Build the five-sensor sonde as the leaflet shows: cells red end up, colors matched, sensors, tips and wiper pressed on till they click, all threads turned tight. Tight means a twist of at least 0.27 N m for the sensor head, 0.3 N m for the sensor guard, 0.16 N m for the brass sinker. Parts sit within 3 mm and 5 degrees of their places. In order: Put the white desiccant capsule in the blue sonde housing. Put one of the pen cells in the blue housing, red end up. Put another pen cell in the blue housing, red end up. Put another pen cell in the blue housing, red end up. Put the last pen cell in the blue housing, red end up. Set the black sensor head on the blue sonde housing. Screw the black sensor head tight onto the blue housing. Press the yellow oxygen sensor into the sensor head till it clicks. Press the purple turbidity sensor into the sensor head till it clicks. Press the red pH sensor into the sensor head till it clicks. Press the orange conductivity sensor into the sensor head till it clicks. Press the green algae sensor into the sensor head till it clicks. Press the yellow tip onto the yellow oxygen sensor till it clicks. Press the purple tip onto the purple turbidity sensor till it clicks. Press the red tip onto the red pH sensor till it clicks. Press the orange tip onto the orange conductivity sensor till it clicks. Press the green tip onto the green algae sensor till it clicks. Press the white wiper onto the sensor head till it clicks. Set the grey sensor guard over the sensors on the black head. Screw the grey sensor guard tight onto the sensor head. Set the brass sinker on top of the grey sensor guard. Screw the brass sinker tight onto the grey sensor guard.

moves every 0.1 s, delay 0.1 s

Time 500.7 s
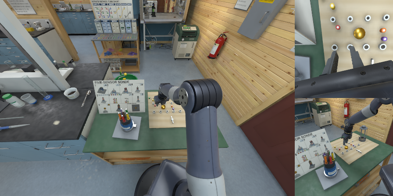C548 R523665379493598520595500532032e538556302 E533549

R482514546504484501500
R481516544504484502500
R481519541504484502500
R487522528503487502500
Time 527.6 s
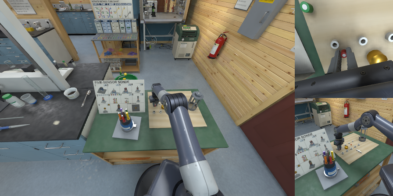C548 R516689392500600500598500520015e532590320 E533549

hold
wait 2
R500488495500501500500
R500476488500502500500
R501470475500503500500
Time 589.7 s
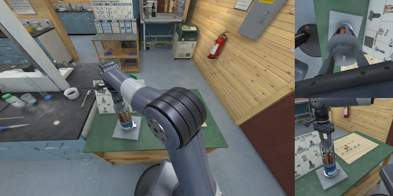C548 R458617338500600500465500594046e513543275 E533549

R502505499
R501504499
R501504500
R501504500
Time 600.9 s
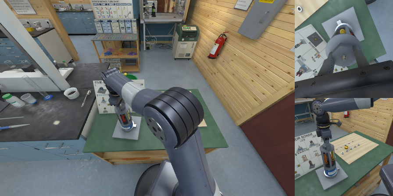C548 R459623338500600500467500406046e512544276 E533549

hold
hold
R501499499500500500500
hold
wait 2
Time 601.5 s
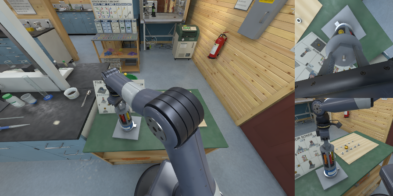C548 R459623338500600500455500411046e512544276 E533549

R500499499500500500514
hold
hold
hold
hold
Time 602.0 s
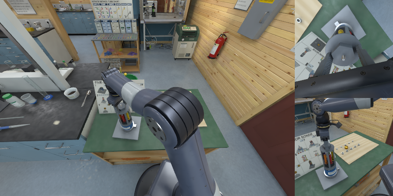C548 R458623338500600500455500411060e512544276 E533549

R501500499500485500500
R501500499500464500500
R500499499500452500500
R500499499500447500500
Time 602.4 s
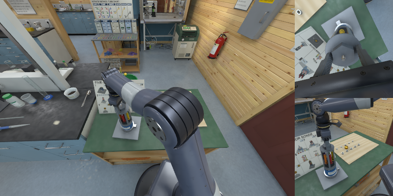C548 R458624338500600500479500402060e512544276 E533549

R501500499500447500500
R501500500500447500500
R501499500500447500500
R501499499500447500500
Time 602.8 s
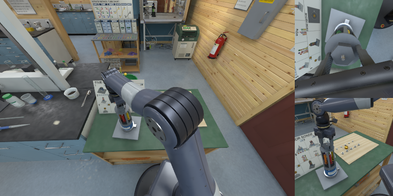C548 R458624338500600500556500417060e512544276 E533549

R501499499500448500500
R501499499500448500500
R501499499500447500500
R501499499500447500500
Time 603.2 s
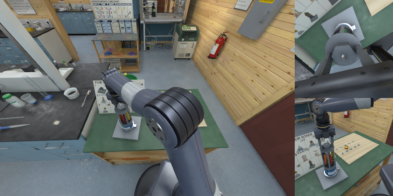C548 R458623338500600500599501483060e512544276 E533549

R501500500500447499500
R501500500500447499500
R500499499499447500500
R501499499499447500500
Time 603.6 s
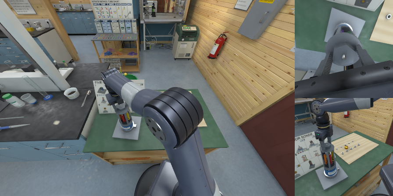C548 R458624338500600500581500559060e512544276 E533549

R501499499500447500500
R501499499500448500500
R501499499500446500500
R501500500500447500500
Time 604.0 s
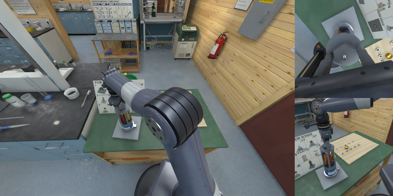C548 R458623338500600500513500599060e512544277 E533549

R501500500500447500500
R501499499500447500500
R501499499500447500500
R501499499500447500500
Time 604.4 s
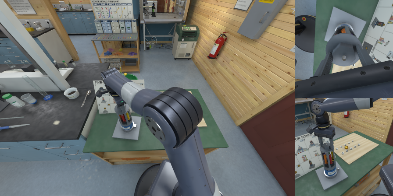C548 R458624338500600500438500578060e512544277 E533549

R501500499500447500500
R501499499500447500500
R500499500500462500500
R500499500500483500500
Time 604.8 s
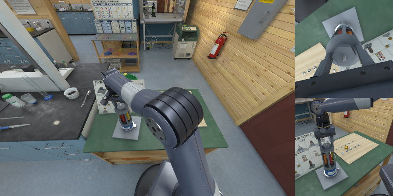C548 R458624338500600500400500509060e512544276 E533549

R501500499500496500500
hold
R501499499500500500460
R501499500500501500460
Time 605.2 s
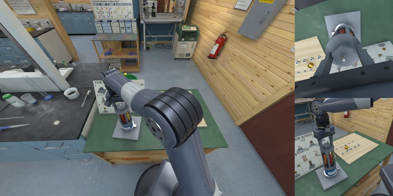C548 R458624338500600500400500493060e512544276 E533549

R501499500500501501460
R501499499500500501460
R501500499500500500490
R501500499500514500490
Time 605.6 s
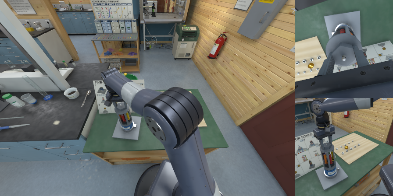C548 R458623338500600500400500494047e512544276 E533549

R501500499500535500490
R501500499500549500500
R501500499500552500500
R501500499500552500500
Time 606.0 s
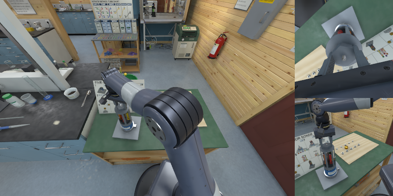C548 R458624338500600500408500539046e512544277 E533549

R501500499500553500500
R501500499500552500500
R501500499500553500500
R501500499501553500500
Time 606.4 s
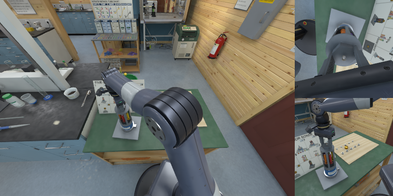C548 R458624338500600500463500593046e512544277 E533549

R502500498501553500500
R502500498501553500500
R502500498501553500500
R501500498500553500500
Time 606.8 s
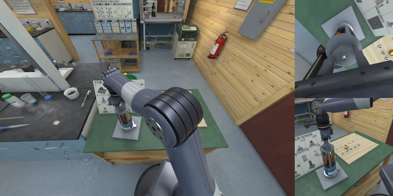C548 R458624338499600500541501591046e512544276 E533549

R501500498500553499500
R501500498500554499500
R501500498500553499500
R501500497500553499500
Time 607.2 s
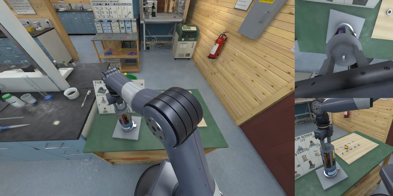C548 R458624339499600500594501533046e512544277 E533549

R501500497500553499500
R501500497500553499500
R501500497500552499500
R500500497500553499500
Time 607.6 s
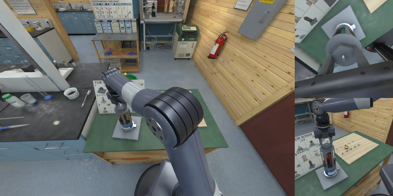C548 R458624339499600500589501455046e512544276 E533549

R500500497500553499500
R500500498500553499500
R500500498500553500500
R500500498500552500500
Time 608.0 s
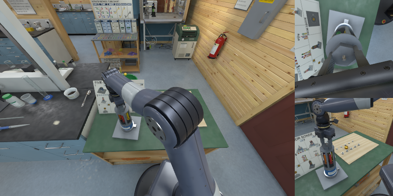C548 R458624339499600500529500404046e512544277 E533549

R500500498500552500500
R500500498500540500500
R500500498500518500500
hold
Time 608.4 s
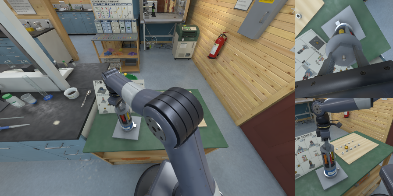C548 R459624338500600500458500409046e512544276 E533549

hold
R500500499500499500514
hold
R500499499
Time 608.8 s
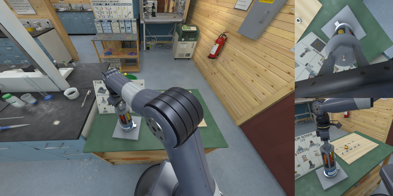C548 R458624338500600500455500411050e512544277 E533549

hold
R501499499500495500500
R501499499500475500500
R501500499500456500500
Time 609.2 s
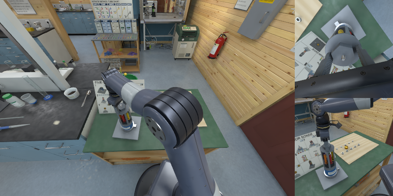C548 R458624338500600500458500409060e512544277 E533549

R501500499500449500500
R501499500500448500500
R501499500500448500500
R501499499500448500500
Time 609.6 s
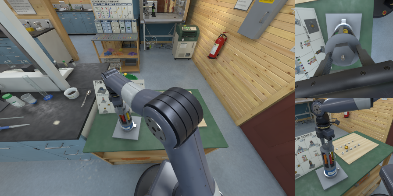C548 R458624338500600500529500404060e512544277 E533549

R501500499500447500500
R500499499500446500500
R501499499499447500500
R501499499499447500500
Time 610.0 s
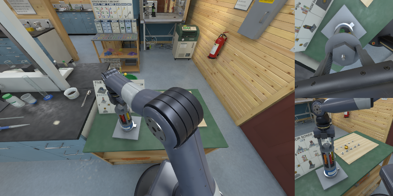C548 R458624338500600500589500454060e512544276 E533549

R501500500500447500500
R501500500500447500500
R501499499500447500500
R501499499500448500500
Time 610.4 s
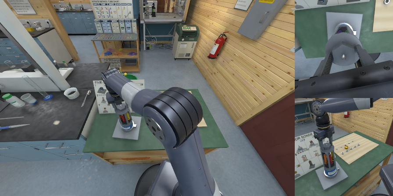C548 R458624338500600500594500534060e512544277 E533549

R501499499500448500500
R501500499500448500500
R500500500500447500500
R500499500500447500500
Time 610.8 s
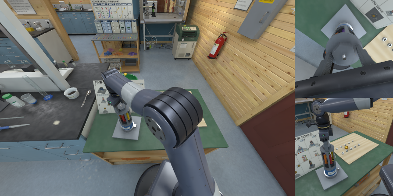C548 R458624338500600500542500591060e512544277 E533549

R501499499500447500500
R501499499500448500500
R501499499500447500500
R501499499500448500500
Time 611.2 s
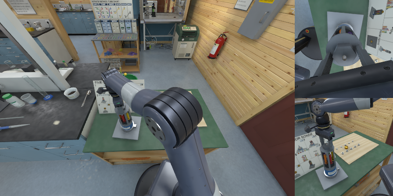C548 R458624338500600500463500593060e512544277 E533549

R501499499500448500500
R501500500500447500500
R501500500500447500500
R501499499500452500500
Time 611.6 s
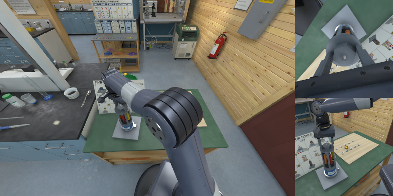C548 R458624338500600500408500538060e512544277 E533549

R501499499500472500500
hold
R501500500500499500500
R501499499
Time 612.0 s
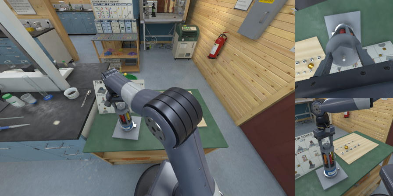C548 R458624338500600500400500494060e512544277 E533549

R501499499
R501499499500500500460
R501500499500500500460
R501500499500500500460
R500499500500500501460
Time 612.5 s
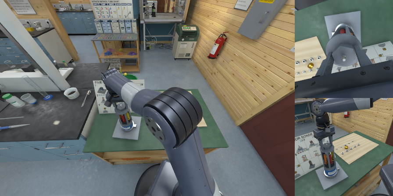C548 R458624338500600500400500494049e512544277 E533549

R500499500500500500490
R500499500500500500490
R501499500500505500490
R501499500500524500500
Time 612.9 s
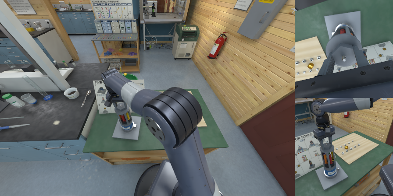C548 R458624338500600500400500494046e512544277 E533549

R501499500500542500500
R501499500500550500500
R501499500501551500500
R501499499501551500500
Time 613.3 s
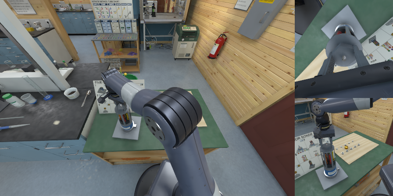C548 R458624338500600499415500553046e512544277 E533549

R501499499501551500500
R502499499501551500500
R502499499501551500500
R502499499501550500500
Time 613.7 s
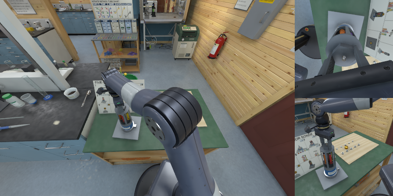C548 R458624338500600499477501597046e512544277 E533549

R502499499501550500500
R502499498501551500500
R502499498501551500500
R502499498501551499500
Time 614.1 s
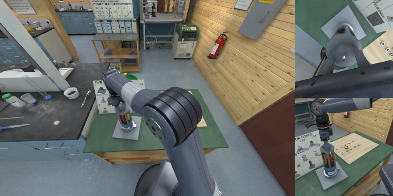C548 R458624338499600499551501586046e512544277 E533549

R502499497501550499500
R502499497500550499500
R501499497500550499500
R501499497500550499500
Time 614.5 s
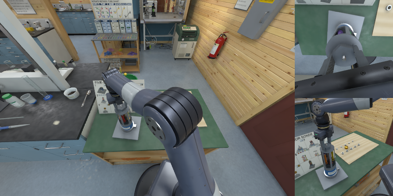C548 R458625339499600500597501526046e512544277 E533549

R501499497500550499500
R501499497500546499500
R501499497500543499500
R500499497500538499500
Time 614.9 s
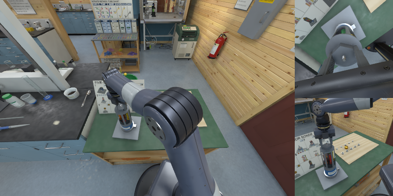C548 R458625339499600500589501455046e512544277 E533549

R500499497500532499500
R500499497500528499500
R500499497500524499500
R500499497500521500500
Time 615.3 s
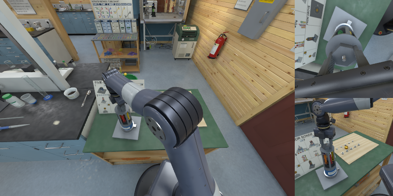C548 R459625339499600500559500419046e512544277 E533549

R500499497500517500500
R499499497500510500500
hold
hold
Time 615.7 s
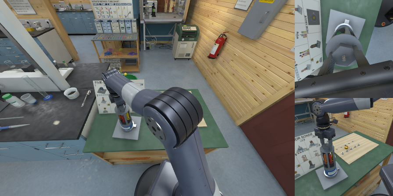C548 R459625339500600500543500410046e512544277 E533549

R500499499500500500500
hold
hold
hold
R501499499
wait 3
R501499499500500500514
R500499499
R500499498500501500500
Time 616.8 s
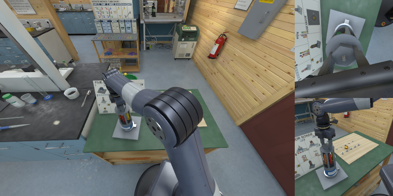C548 R459625339500600500543500409047e512544277 E533549

R500500498
hold
hold
R501487499
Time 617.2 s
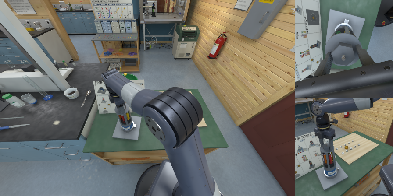C548 R458625338500600500542500409060e512544277 E533549

R501476500
R505472502500498500500
R511477505500496500497
R522495513500492500500
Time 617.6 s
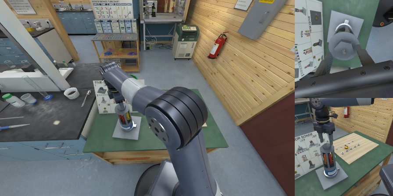C548 R460615339500600500544500410060e513543276 E533549

R533515520500489500500
R538526522499487500500
R539528522500486500500
R539529522500486500500
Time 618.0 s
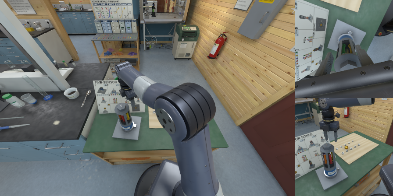C548 R474622348500600499559500419057e518543279 E533549

R539529522500486500500
R538529522500486500500
R538529522501486500500
R538529522501486500500
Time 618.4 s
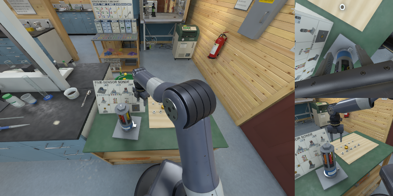C548 R490636358499600499575500434057e523546286 E533549

R538529522500486499500
R538529522500486499500
R538529522501486500500
R539529522500486500500
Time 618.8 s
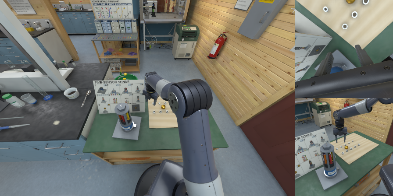C548 R507649369500600499587500451057e529552296 E533549

R539529522500486500500
R538530522501486500500
R537530522501486500500
R536531521500486500500
